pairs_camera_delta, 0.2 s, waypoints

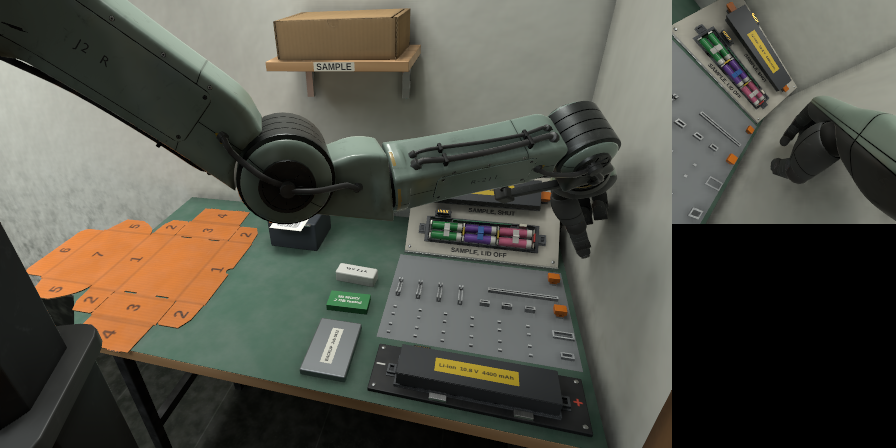R 399 24 709, 41 81 41, 31 -55 78, 14, tips 19 33 149, 21 79 150, 8 52 90, -13 48 80. Base. Camera 578, -6 -86 -51

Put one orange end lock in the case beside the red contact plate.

position x=+1 y=+16 z=+9 grip=-1 thumb thumb_x=+0 thumb_y=+0 thumb_z=+0 index index_x=+0 index_y=+0 index_z=+0 middle middle_x=+0 middle_y=+0 middle_z=+1 ring ring_x=+1 ring_y=+0 ring_z=+0
